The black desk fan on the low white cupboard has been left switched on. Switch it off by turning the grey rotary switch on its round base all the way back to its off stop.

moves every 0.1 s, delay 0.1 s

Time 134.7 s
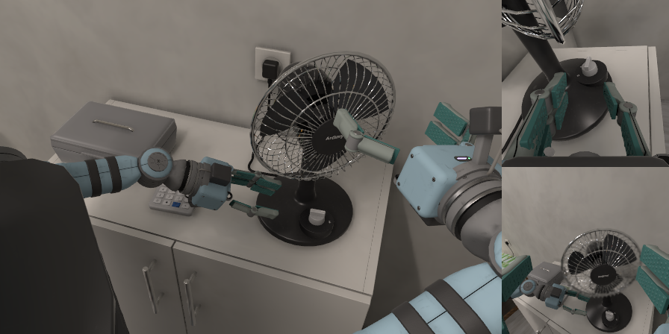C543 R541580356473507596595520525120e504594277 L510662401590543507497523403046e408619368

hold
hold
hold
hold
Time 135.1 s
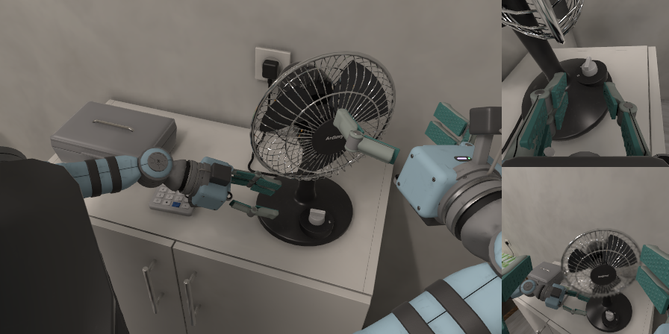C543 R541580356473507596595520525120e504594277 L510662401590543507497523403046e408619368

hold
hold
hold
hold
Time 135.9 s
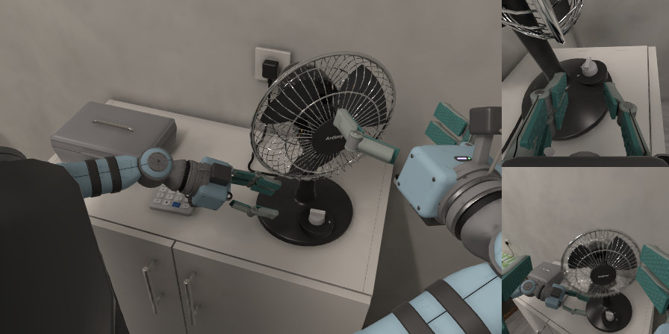C543 R541580356473507596595520525120e504594277 L510662401590543507497523403046e408619368

Re502507501 Le496510500
Re503509501 Le495513500
R500498500e504509501 L500499500e495514501
Re504510502 Le495516501
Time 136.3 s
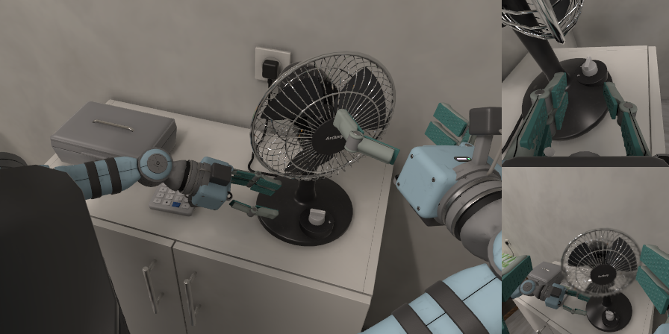C543 R541580356473507596595521525120e505597278 L510662401590543507497523403046e406624368

Re505512502 Le495519501
Re505513502 Le496520502
Re506512502 Le496520503
Re505512502 Le497520503
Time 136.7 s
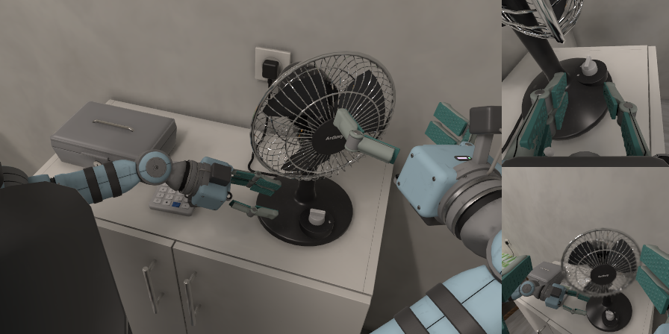C543 R541580356473507596595521525120e508602279 L510662401590543507497523403046e405633369

Re506512502 Le497520503
Re506511502 Le498520504
Re506511503 Le499520504
Re505510502 Le499518504
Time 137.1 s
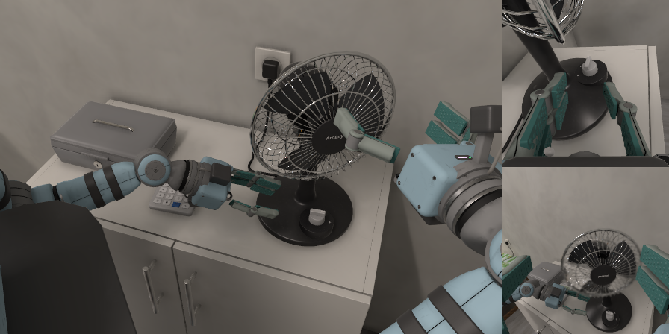C543 R541580356473507596595521525120e510607280 L510662401590543507497523403046e404642371

R499500500e504508502 Le500515504
Re503507501 L500500500e500512503
Re503505501 Le500510503
hold
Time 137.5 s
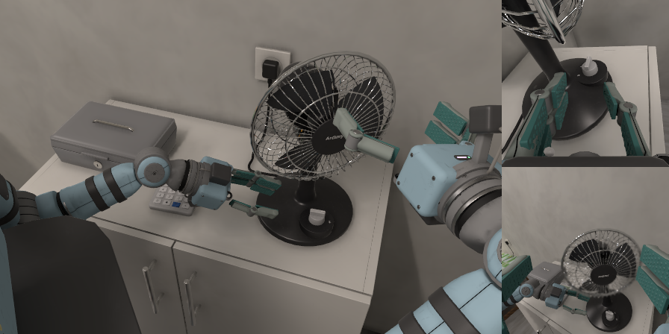C543 R541580356473507596595521525120e512610281 L510662401590543507497523403046e404648372

R500501500e501503500 Le501504501
hold
hold
hold
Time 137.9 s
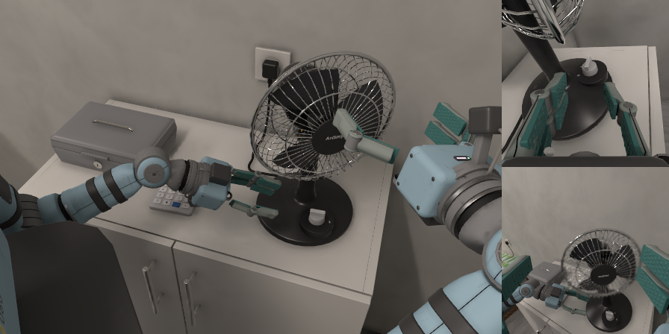C543 R541580356473507596595520525120e512611281 L510662401590543507497523403046e404649373

L500501500
R500500499
hold
hold
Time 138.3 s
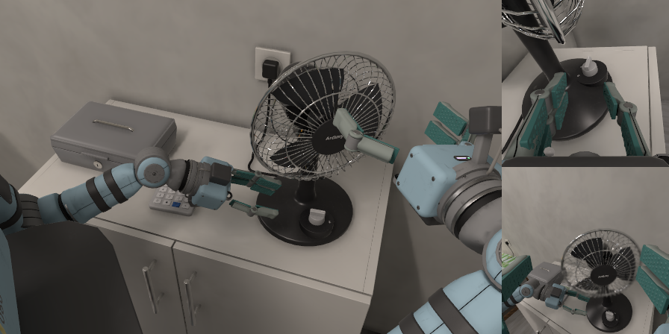C543 R541580356473507596595520525120e512611281 L510662401590543507497523403046e404649373

hold
hold
hold
hold
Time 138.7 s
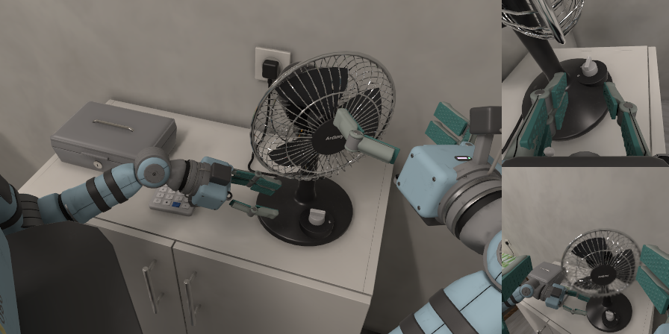C543 R541580356473507596595520525120e512611281 L510662401590543507497523403046e404649373

hold
hold
hold
hold
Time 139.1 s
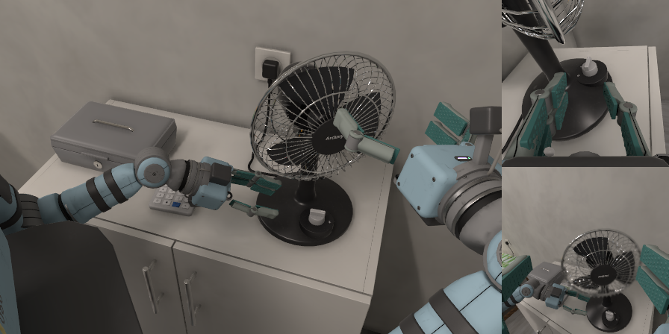C543 R541580356473507596595520525120e512611281 L510662401590543507497523403046e404649373

hold
hold
hold
hold
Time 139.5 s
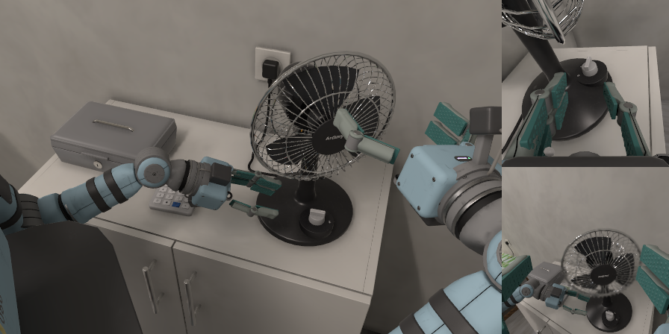C543 R541580356473507596595520525120e512611281 L510662401590543507497523403046e404649373

hold
hold
hold
hold
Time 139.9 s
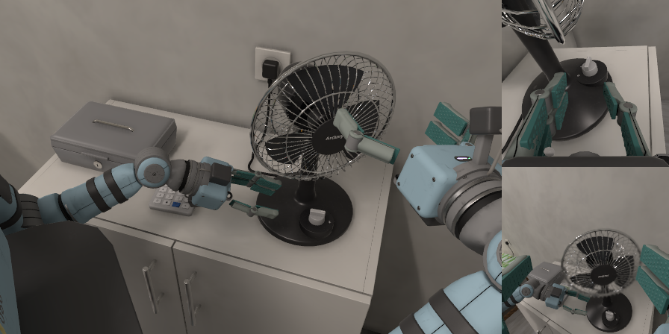C543 R541580356473507596595520525120e512611281 L510662401590543507497523403046e404649373

hold
hold
hold
hold
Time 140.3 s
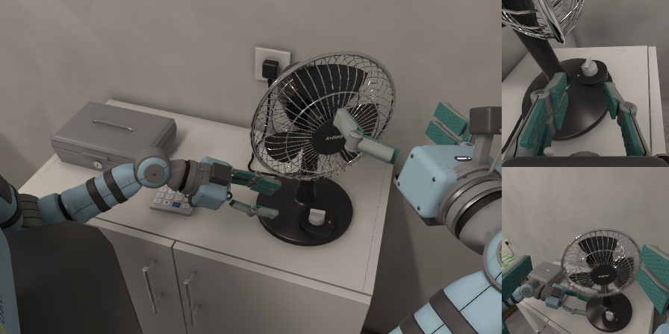C543 R541580356473507596595520525120e512611281 L510662401590543507497523403046e404649373

hold
hold
hold
hold
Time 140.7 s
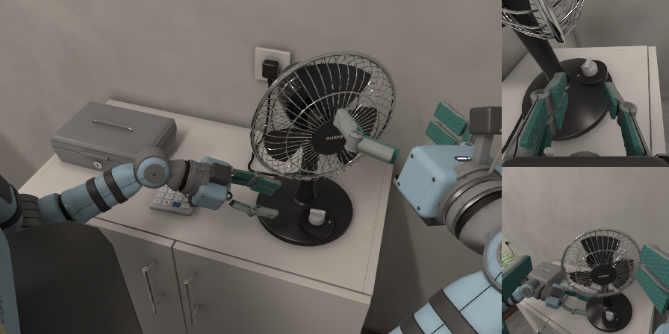C543 R541580356473507596595520525120e512611281 L510662401590543507497523403046e404649373

hold
hold
hold
hold
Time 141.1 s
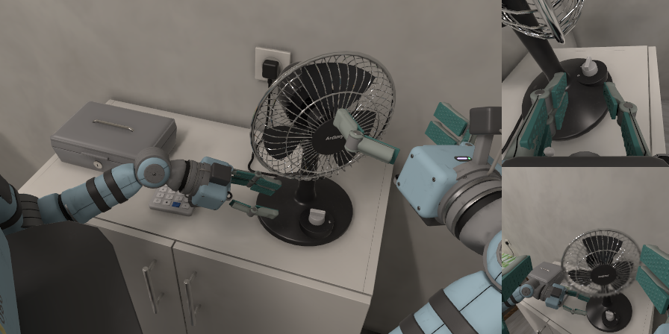C543 R541580356473507596595520525120e512611281 L510662401590543507497523403046e404649373

hold
hold
hold
hold
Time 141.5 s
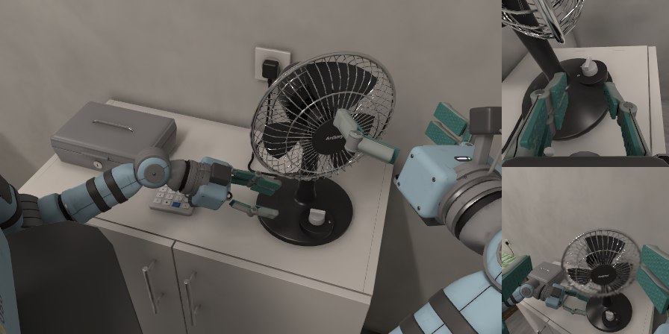C543 R541580356473507596595520525120e512611281 L510662401590543507497523403046e404649373

hold
hold
hold
hold
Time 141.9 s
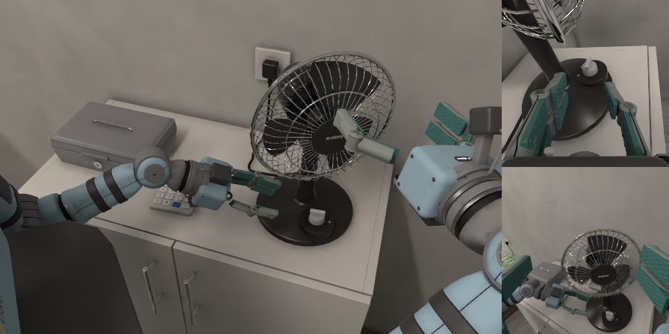C543 R541580356473507596595520525120e512611281 L510662401590543507497523403046e404649373

hold
hold
hold
hold
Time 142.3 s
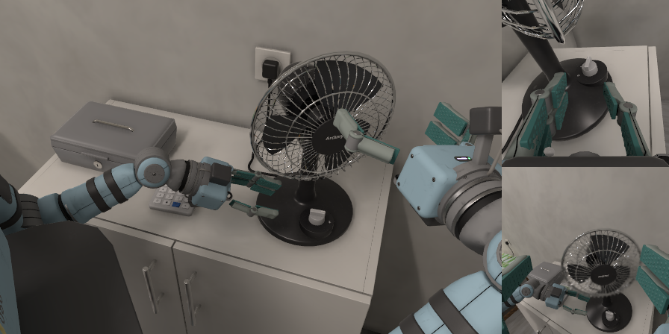C543 R541580356473507596595520525120e512611281 L510662401590543507497523403046e404649373

hold
hold
hold
hold
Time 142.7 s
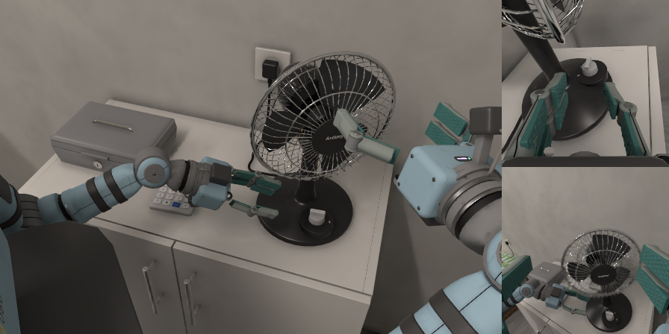C543 R541580356473507596595520525120e512611281 L510662401590543507497523403046e404649373

hold
hold
hold
hold
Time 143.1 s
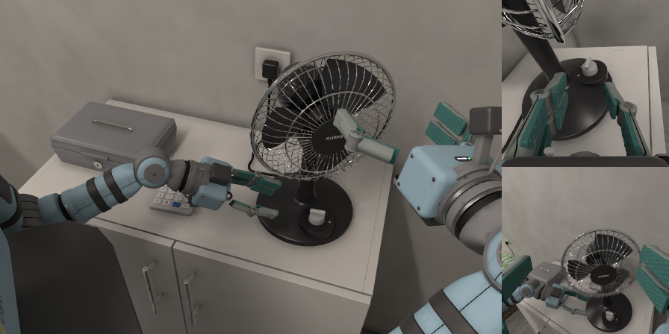C543 R541580356473507596595520525120e512611281 L510662401590543507497523403046e404649373

hold
hold
hold
hold
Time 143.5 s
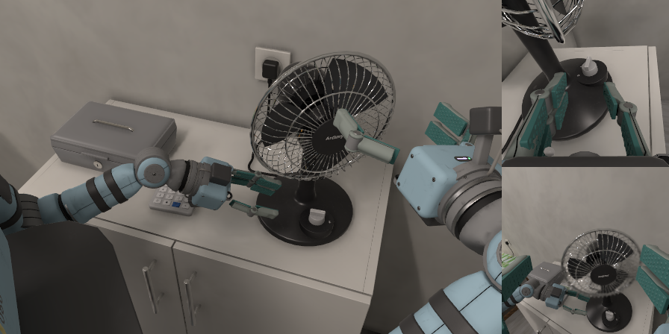C543 R541580356473507596595520525120e512611281 L510662401590543507497523403046e404649373

hold
hold
hold
hold
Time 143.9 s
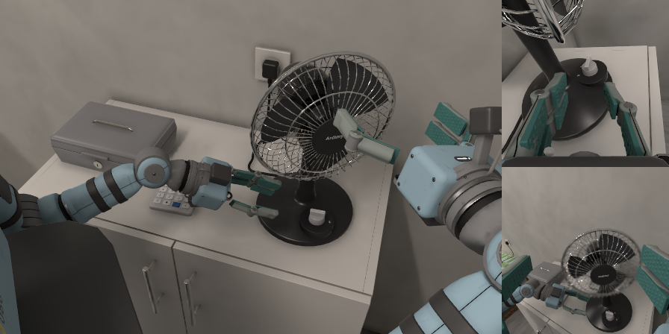C543 R541580356473507596595520525120e512611281 L510662401590543507497523403046e404649373

hold
hold
hold
hold
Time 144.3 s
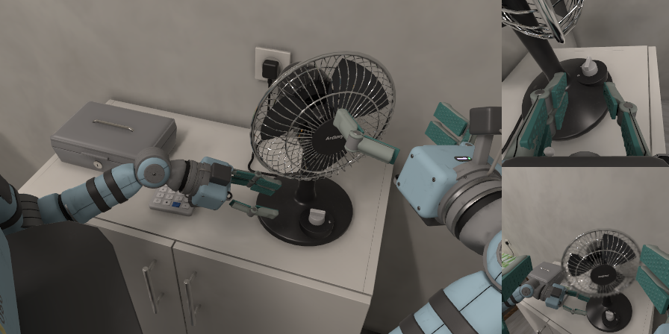C543 R541580356473507596595520525120e512611281 L510662401590543507497523403046e404649373

hold
hold
hold
hold
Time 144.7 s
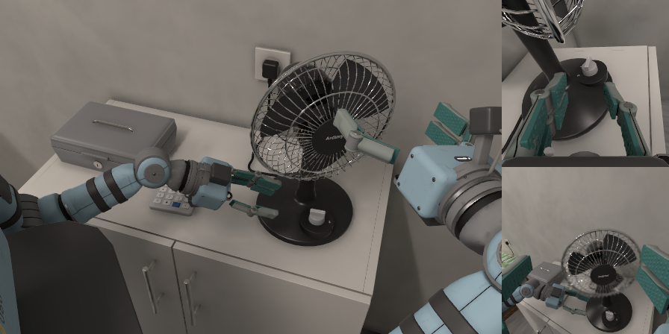C543 R541580356473507596595520525120e512611281 L510662401590543507497523403046e404649373

hold
hold
hold
hold
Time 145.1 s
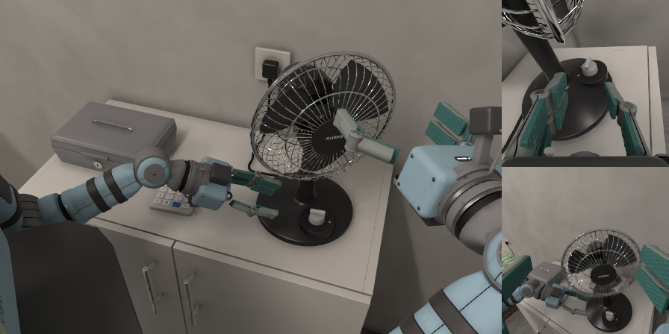C543 R541580356473507596595520525120e512611281 L510662401590543507497523403046e404649373

hold
hold
hold
hold
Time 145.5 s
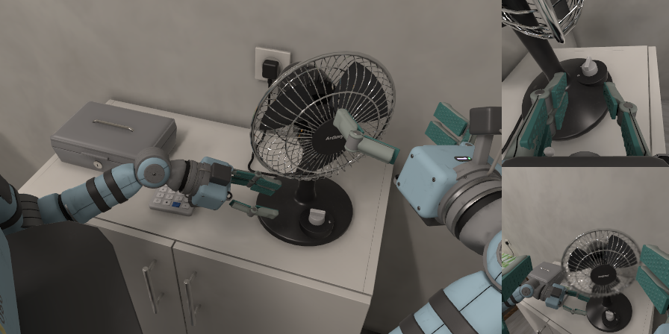C543 R541580356473507596595520525120e512611281 L510662401590543507497523403046e404649373

hold
hold
hold
hold
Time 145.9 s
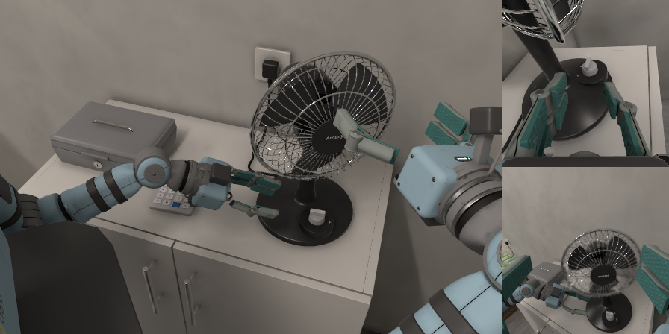C543 R541580356473507596595520525120e512611281 L510662401590543507497523403046e404649373

hold
hold
hold
hold
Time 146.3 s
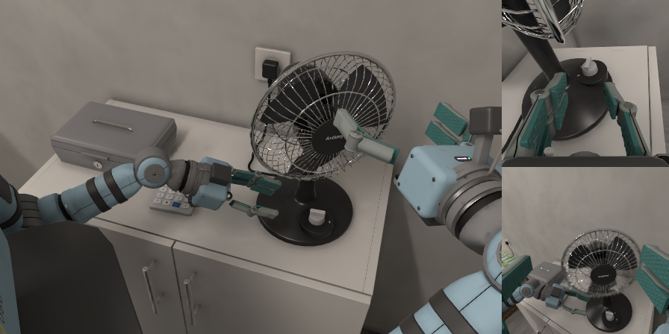C543 R541580356473507596595520525120e512611281 L510662401590543507497523403046e404649373

hold
hold
hold
hold
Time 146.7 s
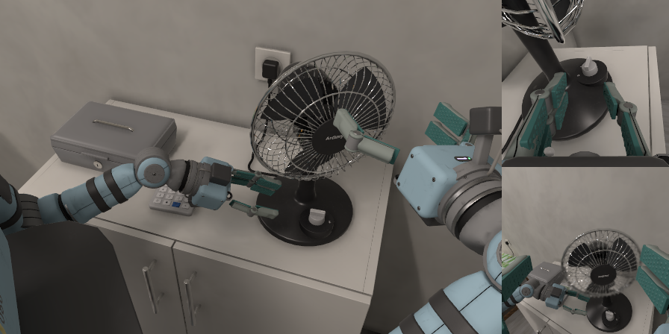C543 R541580356473507596595520525120e512611281 L510662401590543507497523403046e404649373

hold
hold
hold
hold
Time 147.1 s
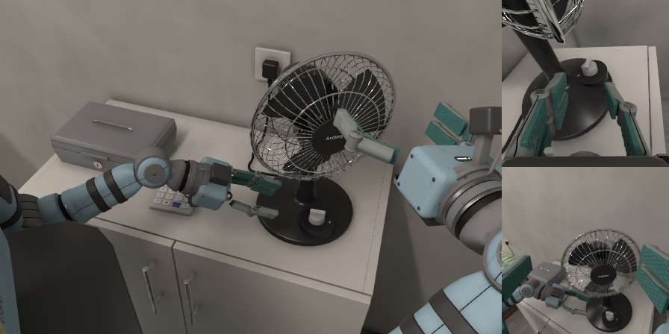C543 R541580356473507596595520525120e512611281 L510662401590543507497523403046e404649373

hold
hold
hold
hold
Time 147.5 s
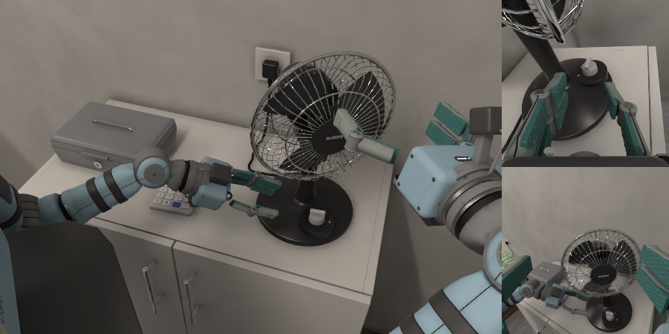C543 R541580356473507596595520525120e512611281 L510662401590543507497523403046e404649373

hold
hold
hold
hold
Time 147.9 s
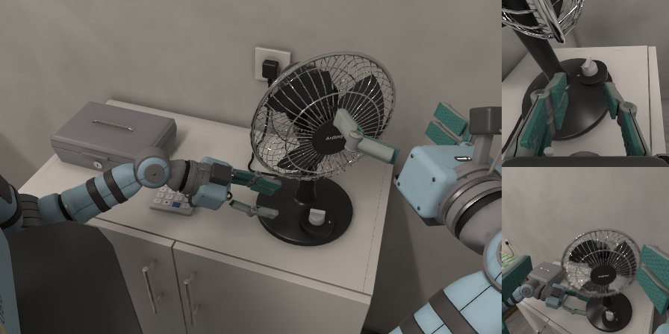C543 R541580356473507596595520525120e512611281 L510662401590543507497523403046e404649373

hold
hold
hold
hold
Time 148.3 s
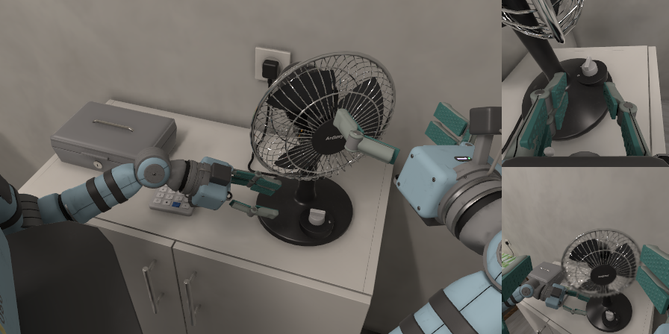C543 R541580356473507596595520525120e512611281 L510662401590543507497523403046e404649373

hold
hold
hold
hold
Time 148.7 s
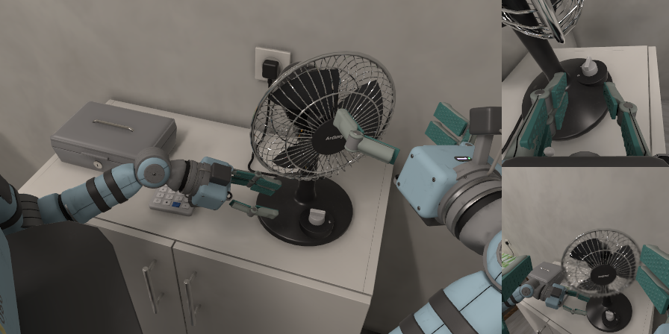C543 R541580356473507596595520525120e512611281 L510662401590543507497523403046e404649373

hold
hold
hold
hold
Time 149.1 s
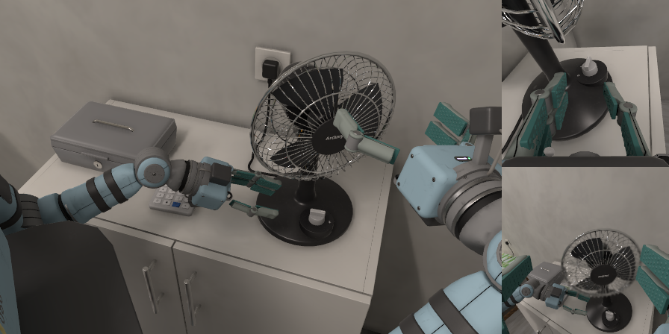C543 R541580356473507596595520525120e512611281 L510662401590543507497523403046e404649373

hold
hold
hold
hold
